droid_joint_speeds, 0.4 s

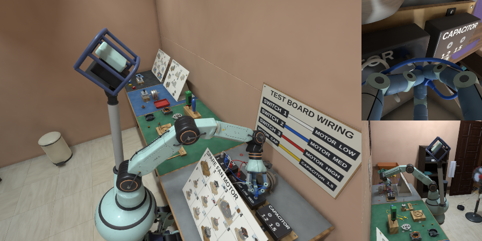R joints 8 37 68 -41 81 117, 519 -245 88, -27 -64 -72, -28 -67 69, 3, tips 0 -5 142, 11 3 145, -11 4 145. Torso joints 157. Base. Camera 101 -639 899, 18 78 -59, 95 -29 -9

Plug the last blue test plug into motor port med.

[0.00, -0.01, 0.00, 0.00, 0.01, 0.00, 1.00, 0.000, 0.000, 0.000, 0.000, 0.000, 0.000, 0.000, 0.000, 0.000, 0.000, 0.000, 0.000, 0.000]
